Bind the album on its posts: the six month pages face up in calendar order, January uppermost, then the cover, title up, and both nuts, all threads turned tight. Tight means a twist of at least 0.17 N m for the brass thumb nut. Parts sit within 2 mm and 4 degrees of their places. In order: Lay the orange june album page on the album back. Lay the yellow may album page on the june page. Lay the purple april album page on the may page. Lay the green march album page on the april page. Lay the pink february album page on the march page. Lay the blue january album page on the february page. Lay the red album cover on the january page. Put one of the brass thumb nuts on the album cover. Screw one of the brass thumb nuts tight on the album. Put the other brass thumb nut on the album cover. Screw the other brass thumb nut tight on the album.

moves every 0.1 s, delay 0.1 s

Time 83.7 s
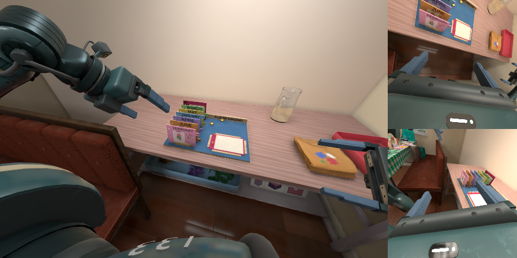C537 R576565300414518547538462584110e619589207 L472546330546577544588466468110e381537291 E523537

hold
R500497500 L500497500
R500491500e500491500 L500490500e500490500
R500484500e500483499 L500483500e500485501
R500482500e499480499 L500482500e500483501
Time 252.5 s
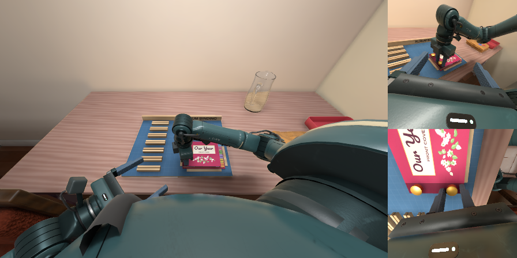C547 R491631323500600500523500403035e563592315 L471591291567522571572500431110e385584196 E473546

R500500500500498500500
R500500500500489500500
R500499500500477499500
R500499500500463499500
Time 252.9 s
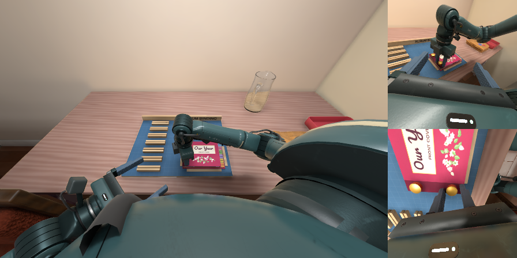C547 R491631323500600500539500408035e564591317 L471591291567522571572500431110e385584196 E473546

R500500501500453500500
R500500501500448500500
R500500500500446500500
R500500500500446500500
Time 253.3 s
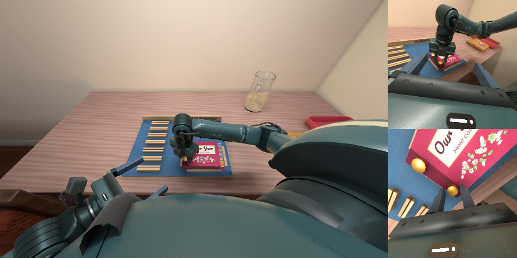C547 R491631323500600500590500457035e565585321 L471591291567522571572500431110e385584196 E473546

R500500500500446500500
R500500500500446499500
R500500500501445499500
R500500500500447500500
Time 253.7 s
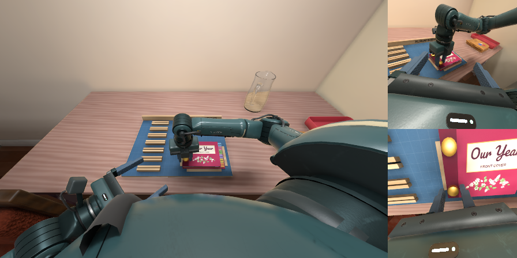C547 R491631323501600500594499534035e565580325 L471591291567522571572500431110e385584196 E473546

R500500500500446500500
R501500500500446500500
R501499500500446500500
R500499500500446500500
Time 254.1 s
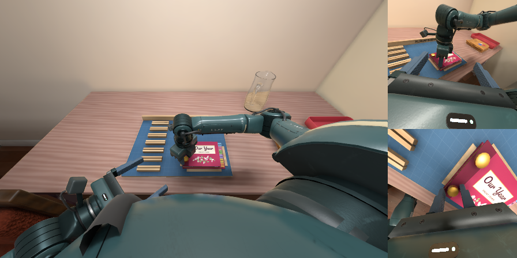C547 R491631323500600500551500586035e566576327 L471591291567522571572500431110e385584196 E473546

R500500500500447499500
R500500500500447500500
R500500500500446500500
R500500500500446500500
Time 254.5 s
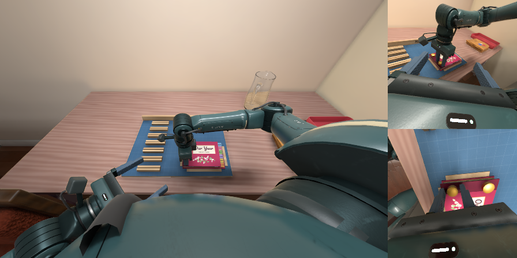C547 R491631323500600500476500597035e566571329 L471591291567522571572500431110e385584196 E473546

R500500501501446499500
R500500501500446499500
R500500499500446500500
R500500500500446500500e499487505
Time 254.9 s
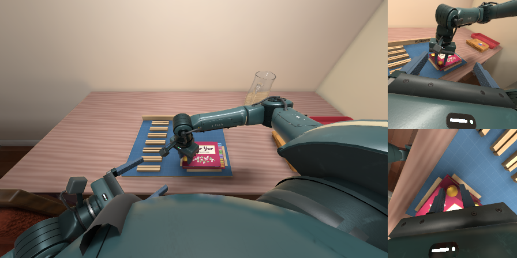C547 R491631324500600500414500551035e565567331 L471591291567522571572500431110e385584196 E473546

R500500500500446500500
R500500501500446499500
R501500500500446499500
R500499500500447500500
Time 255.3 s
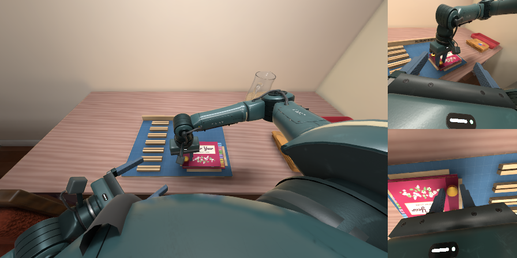C547 R491631324500600500403500475035e564563333 L471591291567522571572500431110e385584196 E473546

R500500499500447500500
R500500500500446500500
R500500500500447499500
R500500501501457499500
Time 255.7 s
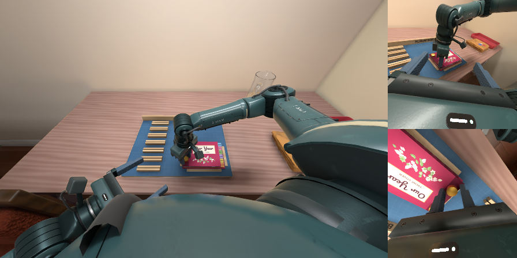C547 R491631324500600500457500410035e563558334 L471591291567522571572500431110e385584196 E473546

R500500500500469500500
R500500500500483500500
hold
hold
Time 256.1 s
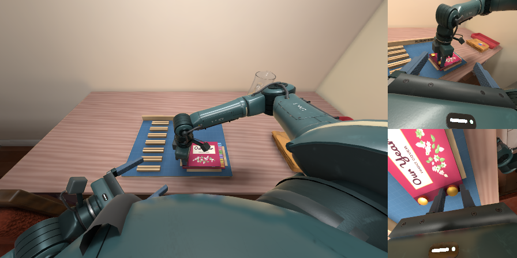C547 R491631324500600500485500401035e563557335 L471591291567522571572500431110e385584196 E473546

R500500500500500500497
hold
R500500500500500500497
R500500500500500500497
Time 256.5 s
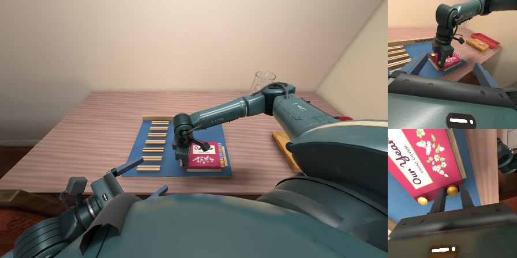C547 R491631324500600500485500401031e563557335 L471591291567522571572500431110e385584196 E473546

R500500500500500500497
R500500500500500500497
R500500500500500500497
R500500500500500500497
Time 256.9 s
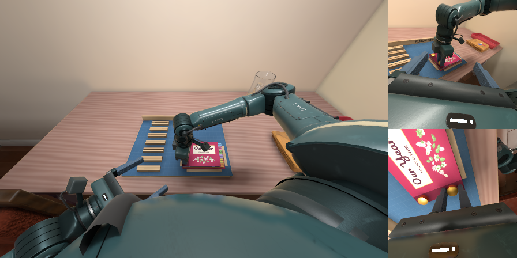C547 R491631324500600500485500401025e563557335 L471591291567522571572500431110e385584196 E473546

R500500500500500500497
hold
R500500500500502500497
R500500500500511500500
R500500500500523500500
R500500500500537501500
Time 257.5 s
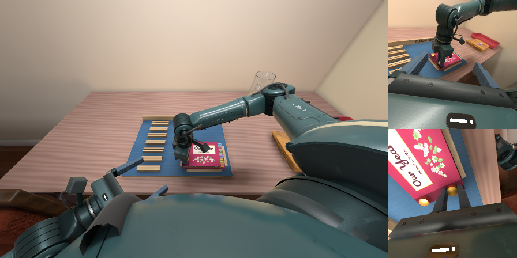C547 R491631324500600500469500405025e563558334 L471591291567522571572500431110e385584196 E473546

R500500500500547501500
R500500500500553500500
R500500500499554500500
R499500500499554501500
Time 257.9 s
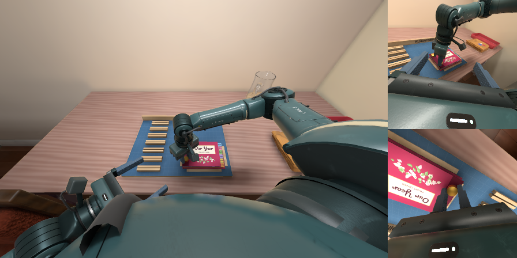C547 R491631324500600500419500441025e564561334 L471591291567522571572500431110e385584196 E473546

R499500499500554501500
R499500499500555501500
R499500499500554501500e501506498
R499500499500553501500
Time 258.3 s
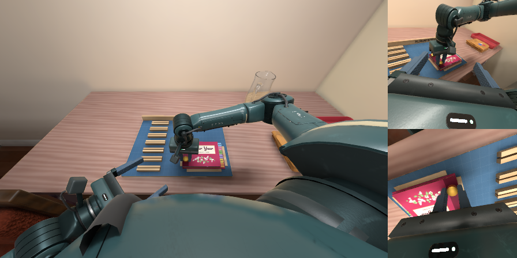C547 R491631324500600500403500526025e565565332 L471591291567522571572500431110e385584196 E473546

R499500499500553501500
R499500499500554501500
R499500499500554501500
R499500500500555501500
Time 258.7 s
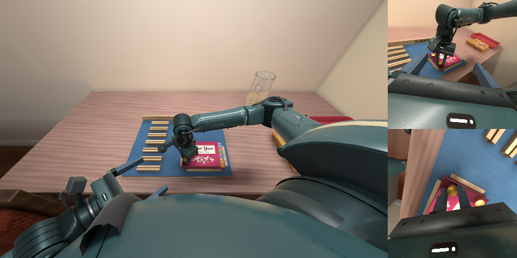C547 R491631324501600500441500581025e565567331 L471590291567522571572500431110e385584196 E473546

R498500500500554502500
R498500500500553501500
R498500500500553501500
R498500500500554501500
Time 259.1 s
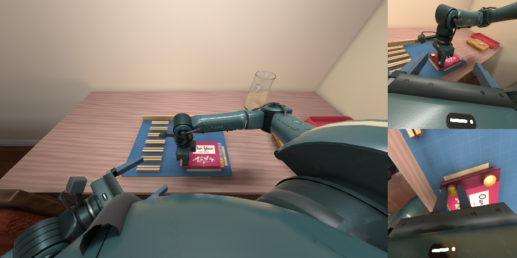C547 R491631324501600500525500597025e565573328 L471590291567522571572500431110e384584196 E473546

R498500500500554501500
R498500500500554501500
R498500500500554501500
R498500500501553501500
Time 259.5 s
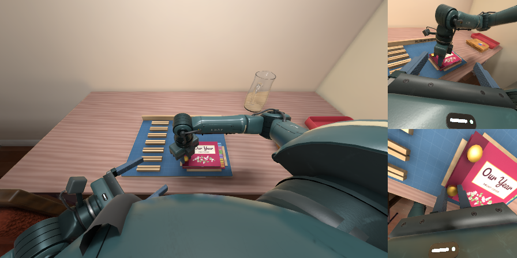C547 R491631323501600499581500558025e566577327 L471590291567522571572500431110e384584196 E473546

R498500500501554501500
R498500500500554501500
R498500500500553501500
R498500500500554501500
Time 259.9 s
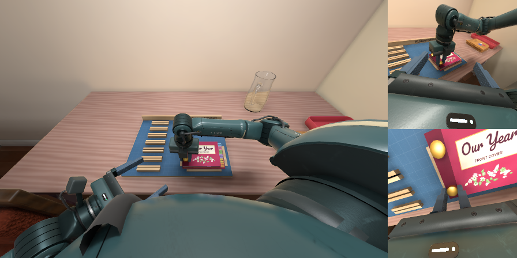C547 R491631323501600500599499484025e565582323 L471590291567522571572500431110e385584196 E473546

R499500500500554501500
R499500500500554501500
R499500500500553501500
R499501500500544501500
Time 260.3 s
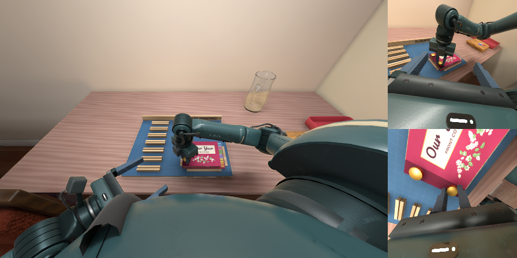C547 R491631323501600500559500419025e564588319 L471590291567522571572500431110e385584196 E473546

R499501499500531501500
R499501499500517501500
hold
hold
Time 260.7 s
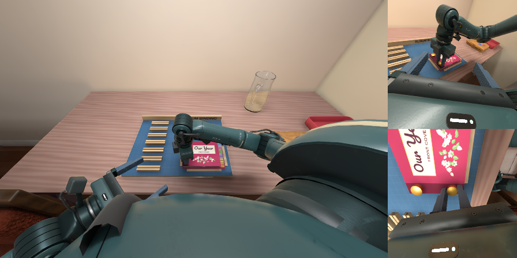C547 R491631324500600500523500403025e564592316 L471590291567522571572500431110e385584196 E473546

R499500499500499500510
hold
hold
hold
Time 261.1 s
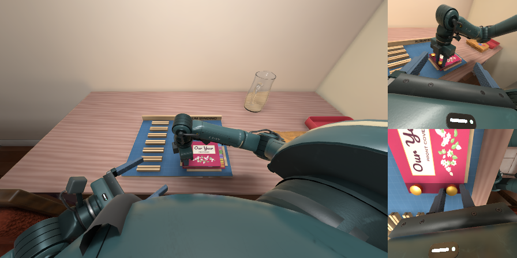C547 R491631323500600500524500403035e563592316 L471590291567522571572500431110e385584196 E473546

R500500501500498500500
R500500501500489500500
R500500500500478500500
R500500500500463500500
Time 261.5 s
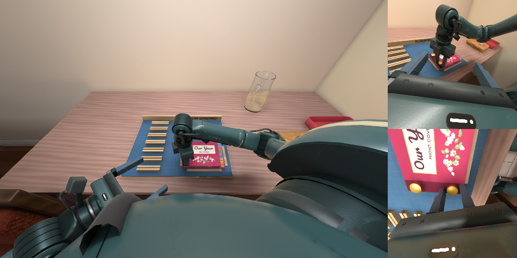C547 R491631324500600500534500406035e563591316 L471590291567522571572500431110e385584196 E473546

R500500500500452500500
R500500500500448500500
R500500500500446500500
R501500500501446499500
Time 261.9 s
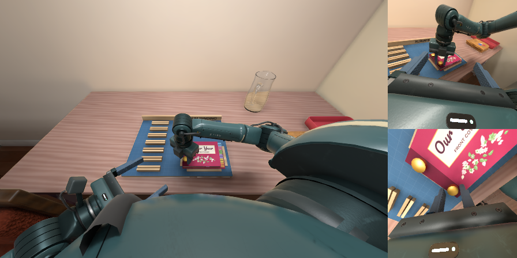C547 R491631323500600500586500448035e565586320 L471590291567522571572500431110e385584196 E473546

R500500500501446500500
R500500500500446500500
R500500500500446500500
R500500500500446499500
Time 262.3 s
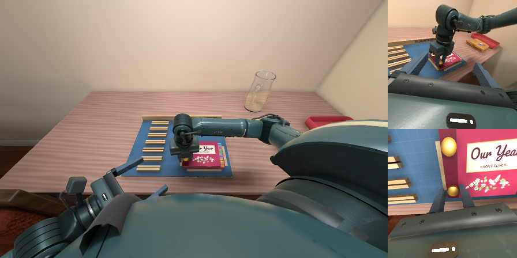C547 R491631323500600500594500534035e566579325 L471590291567522571572500431110e385584196 E473546

R500500500500446499500
R500500500500446500500
R501500500500446500500
R500499500500446500500
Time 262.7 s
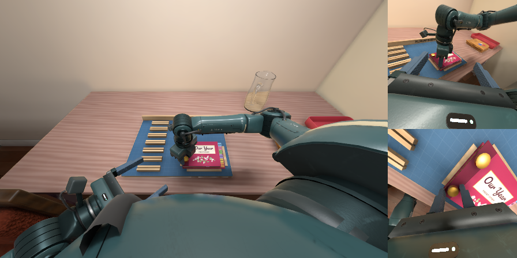C547 R491631323500600500542500591035e566574328 L471590291567522571572500431110e385584196 E473546

R500500500500446500500
R500500500500446500500
R500500500500446499500
R500500500500447499500
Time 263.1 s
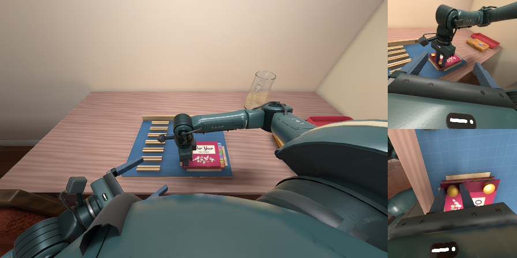C547 R491631323500600500466500594035e565570330 L471590291567522571572500431110e385584196 E473546

R500500500500446500500e499487505
R500500501500446500500
R500500501500446500500
R500500500500445500500
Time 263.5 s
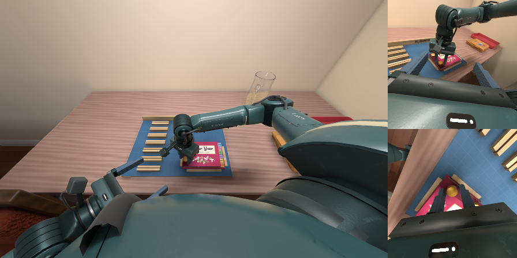C547 R491632324500600500409500542035e565566332 L471591291567522571572500431110e385584196 E473546

R501499500500446500500
R501500500500446499500
R500500500501446499500
R499500500500446500500
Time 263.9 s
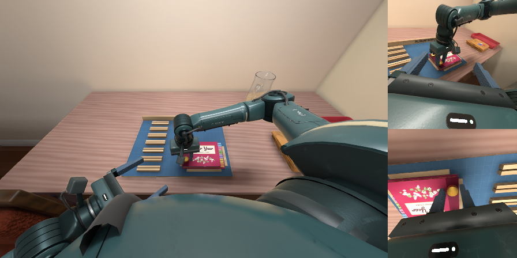C547 R491632324500600500403500474035e564563333 L471591291567522571572500431110e385584196 E473546

R500500500500447500500
R500500500500446500500
R500500500500448500500
R500500500500457499500
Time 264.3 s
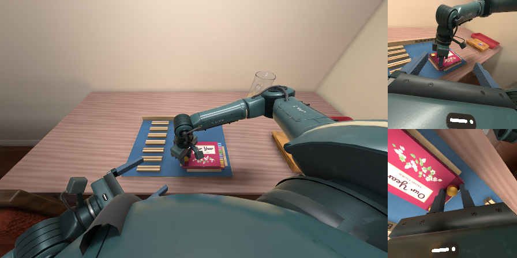C547 R491632323500600500449500414035e564559334 L471591291567522571572500431110e385584196 E473546

R500500500501468499500
R500500500500483500500
R500499500500494500500
hold
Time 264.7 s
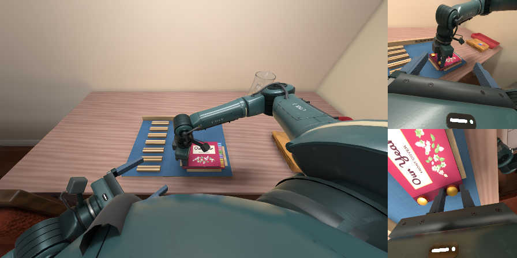C547 R491631324500600500486500401035e563557335 L471591291567522571572500431110e385584196 E473546

R500500500500500500494
hold
R500500500500501500494
R500500500
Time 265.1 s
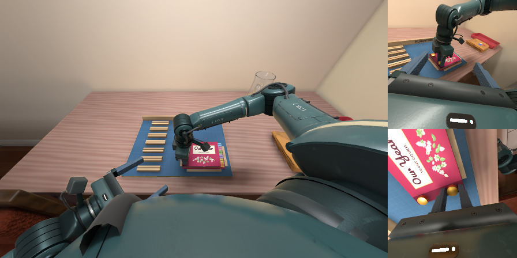C547 R491631324500600500486500401025e563557335 L471591291567522571572500431110e385584196 E473546

R500500500500500500494
hold
R500500500500502500500
R500500500500511500500
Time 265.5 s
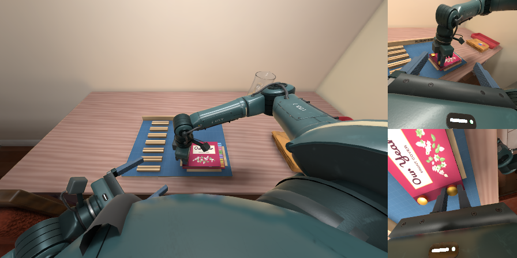C547 R491631324500600500485500401024e563557335 L471591291567522571572500431110e385584196 E473546

R500500500500523500500
R500500500500538500500
R500500500500550501500
R500500500500555501500e502506498
